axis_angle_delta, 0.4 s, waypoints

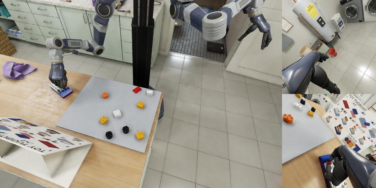R 404 -435 35, 6 0 -100, 99 14 6, 3, tips 17 33 106, 18 60 108, 6 43 69, -10 41 61, -21 40 55. L 242 589 261, 0 0 -100, -62 -78 -1, 96, tips 15 12 123, 21 -106 124, 4 -106 125, -13 -107 122, -28 -104 102. Base. Camera 1008 10 702, -65 0 -76, -3 100 2

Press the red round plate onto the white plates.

right position: 0.0 0.1 -0.3; gripper: 0.1; thumb: 0.0 0.1 -0.1; index: 0.0 -0.3 -0.1; middle: 0.0 0.0 0.1; ring: 0.0 0.0 0.0; little: 0.0 0.0 0.0
left position: 0.0 0.0 0.0
base: 0.0 0.0 0.0
